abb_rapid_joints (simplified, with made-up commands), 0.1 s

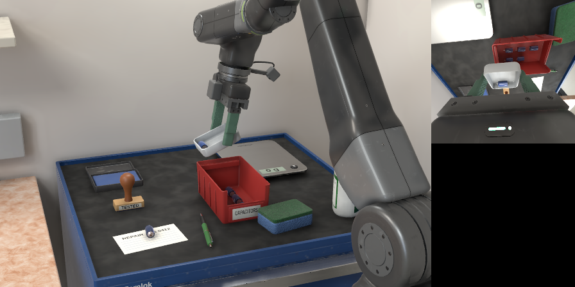R joints 82 44 62 12 72 -86, 121 -600 1010, 19 -1 -98, 0 100 -1, 69. Torso joints 468. Camera 570 683 1492, -30 -89 -35, -95 32 -1
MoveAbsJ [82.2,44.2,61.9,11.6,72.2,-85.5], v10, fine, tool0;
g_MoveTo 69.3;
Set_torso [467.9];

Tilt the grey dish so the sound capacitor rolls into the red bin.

MoveAbsJ [79.8,39.3,70.8,1.8,69.5,-86.4], v400, fine, tool0;
g_MoveTo 64.0;
